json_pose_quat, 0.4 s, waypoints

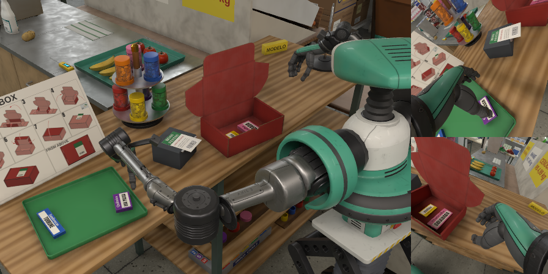R 529 -231 1085, -6 34 -94, 98 17 0, 33, tips 15 23 124, 21 71 126, 4 71 125, -12 71 122, -27 73 109. L 482 478 987, -3 -5 -100, -91 42 0, 91, tips 15 6 124, 21 -100 125, 4 -100 126, -13 -100 122, -28 -100 105. Base. Camera -465 850 1820, 68 -46 -58, -56 -83 -1
{"right": {"position": [0.529, -0.231, 1.085], "rotation": [0.135, -0.633, -0.754, -0.114], "gripper": 0.033, "thumb": [0.015, 0.023, 0.124], "index": [0.021, 0.071, 0.126], "middle": [0.004, 0.071, 0.125], "ring": [-0.012, 0.071, 0.122], "little": [-0.027, 0.073, 0.109]}, "left": {"position": [0.482, 0.478, 0.987], "rotation": [0.026, 0.537, -0.843, 0.014], "gripper": 0.091, "thumb": [0.015, 0.006, 0.124], "index": [0.021, -0.100, 0.125], "middle": [0.004, -0.100, 0.126], "ring": [-0.013, -0.100, 0.122], "little": [-0.028, -0.100, 0.105]}, "base": [0.000, 0.000, 0.000]}

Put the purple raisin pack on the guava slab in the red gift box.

{"right": {"index": [0.021, 0.072, 0.126]}, "left": {"position": [0.474, 0.528, 0.981], "rotation": [0.027, 0.587, -0.809, 0.014], "index": [0.021, -0.099, 0.125], "ring": [-0.013, -0.101, 0.122]}}
